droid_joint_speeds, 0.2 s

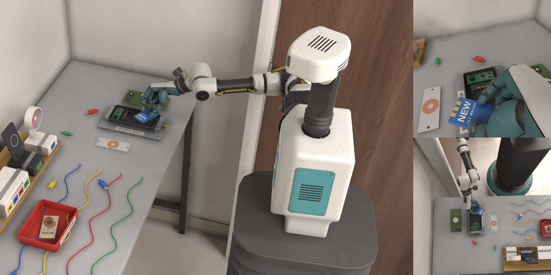R joints -10 67 103 58 -30 66, 502 -458 944, 38 56 -74, 82 -57 -1, 16, tips 15 25 124, 16 67 125, 7 45 63, -10 43 56, -22 42 51. Torso joints 357. Base. Camera 182 1122 2230, 5 -75 -65, -99 -13 7

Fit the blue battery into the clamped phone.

[0.21, -0.51, 0.15, -1.39, -0.66, 1.10, 0.99, 0.000, 0.000, 0.000, 0.000, 0.000, 0.000, 0.000, 0.000, 0.000, 0.000, 0.000, 0.000, 0.000, 0.000, 0.000, 0.000, 0.000, 0.000, 0.00]
